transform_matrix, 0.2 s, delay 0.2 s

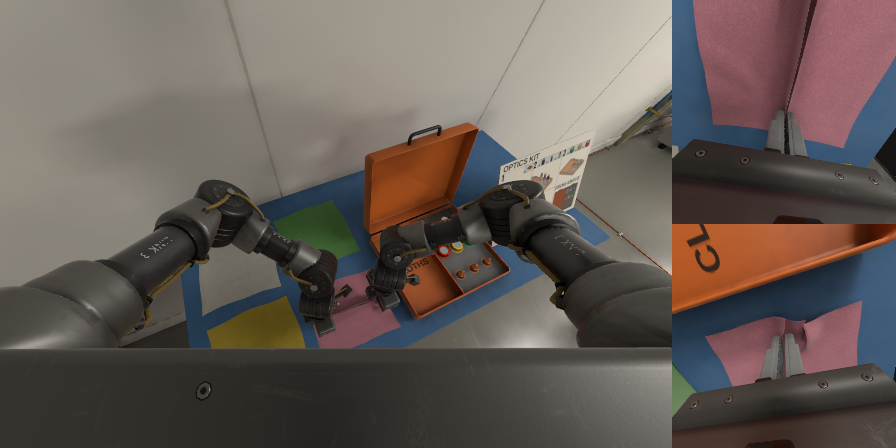R 348 -130 14, 0 0 -100, -93 -36 0, 6. L 283 41 15, 0 -1 -100, -93 -36 0, 3. Base. Head 0 57. Camera 120 0 801, 54 0 -84, 0 -100 0
right matrix: 0.361 -0.933 0.002 0.348 -0.933 -0.361 0.003 -0.130 -0.002 -0.003 -1.000 0.014; gripper: 0.006
left matrix: 0.357 -0.934 0.000 0.283 -0.934 -0.357 -0.007 0.041 0.006 0.003 -1.000 0.015; gripper: 0.003
base: 0.000 0.000 0.000
head: -0.002 1.000

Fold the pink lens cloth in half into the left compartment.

right matrix: 0.361 -0.933 0.002 0.348 -0.933 -0.361 0.003 -0.130 -0.002 -0.003 -1.000 0.017; gripper: 0.001
left matrix: 0.357 -0.934 -0.002 0.283 -0.934 -0.357 -0.006 0.041 0.005 0.004 -1.000 0.018; gripper: 0.001
